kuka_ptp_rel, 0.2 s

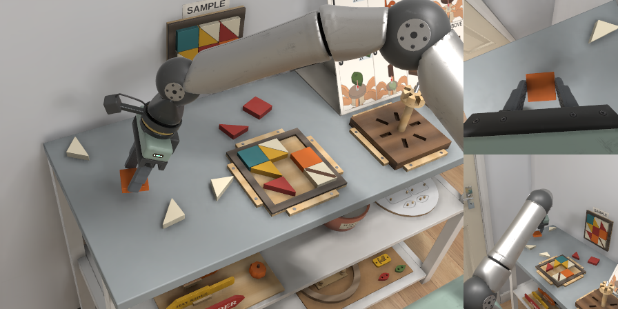R joints -13 53 37 77 -24 41 -24, 577 438 64, 11 36 -93, 96 -30 0, 49. Torso joints 461. Camera -87 681 823, 58 -40 -70, -50 -86 8

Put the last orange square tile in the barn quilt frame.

PTP_REL {A1 6.19, A2 -2.94, A3 2.69, A4 7.98, A5 1.38, A6 -3.19, A7 -3.75}
GRIP(42.7)
